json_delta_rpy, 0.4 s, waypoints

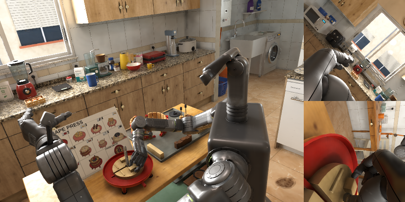R 462 -34 903, 36 58 -73, -86 52 -1, 18, tips 15 24 125, 15 70 126, 6 42 71, -10 41 62, -22 40 56. L 543 263 1353, 36 -93 2, -92 -36 -16, 96, tips 15 12 123, 21 -106 124, 4 -106 125, -13 -107 122, -28 -104 102. Base. Camera 13 671 1622, 37 -83 -41, -93 -36 -10

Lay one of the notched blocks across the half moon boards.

{"right": {"position": {"x": -4.7, "y": -2.7, "z": 40.8}, "thumb": {"thumb_x": 0.0, "thumb_y": 0.2, "thumb_z": 0.0}, "index": {"index_x": 0.0, "index_y": -0.2, "index_z": 0.0}, "middle": {"middle_x": -0.5, "middle_y": 1.2, "middle_z": 2.8}, "ring": {"ring_x": 0.0, "ring_y": 0.0, "ring_z": 2.7}, "little": {"little_x": 0.1, "little_y": 0.1, "little_z": 2.0}}, "left": {"position": {"x": 0.1, "y": 0.1, "z": 0.0}, "rotation": {"roll": 0.1, "pitch": -0.1, "yaw": 0.0}}}
